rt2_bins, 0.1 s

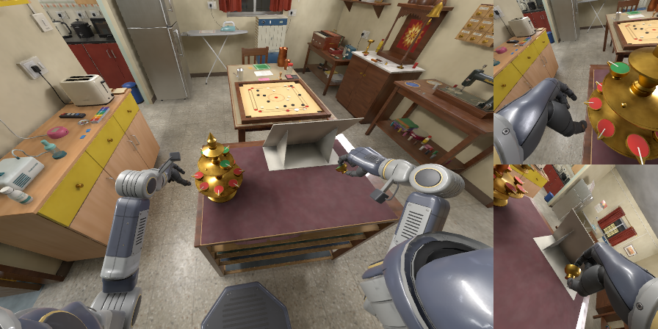R 441 -413 1063, 41 -9 -91, 85 40 34, 11, tips 15 29 124, 15 66 125, 7 45 63, -10 43 56, -22 41 51. L 533 171 1000, 21 -42 -88, -90 -44 0, 32, tips 15 -14 124, 14 -79 125, 7 -43 74, -10 -40 66, -21 -39 59. Base. Head -8 48. Camera 111 -12 1509, 66 -9 -74, -14 -99 0

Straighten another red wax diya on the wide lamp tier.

0 128 128 128 128 128 128 255 128 128 128 128 128 128 128 128 128 128 128 128 128 128 128 121 124 128 128 129 142 169 128 128 128 128 128 128 128 128 128 128 128 128 128 128 128 128 128 128 128 128
